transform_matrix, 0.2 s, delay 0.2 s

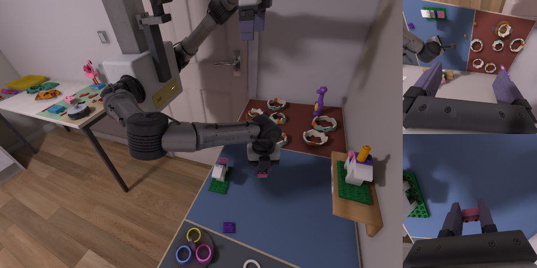R 607 -225 67, 0 0 -100, 94 35 0, 30. L 523 -46 467, 0 0 -100, 5 100 0, 94. Base. Camera 681 -679 601, -42 66 -62, 89 43 -15
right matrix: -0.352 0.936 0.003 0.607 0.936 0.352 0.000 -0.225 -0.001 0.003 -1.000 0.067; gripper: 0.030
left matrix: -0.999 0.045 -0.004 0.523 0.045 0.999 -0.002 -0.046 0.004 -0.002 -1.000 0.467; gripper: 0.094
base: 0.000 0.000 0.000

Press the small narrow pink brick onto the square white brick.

right matrix: -0.215 0.977 -0.002 0.528 0.977 0.215 -0.002 -0.235 -0.001 -0.002 -1.000 0.110; gripper: 0.000
left matrix: -0.999 0.045 -0.004 0.523 0.045 0.999 -0.001 -0.046 0.004 -0.001 -1.000 0.467
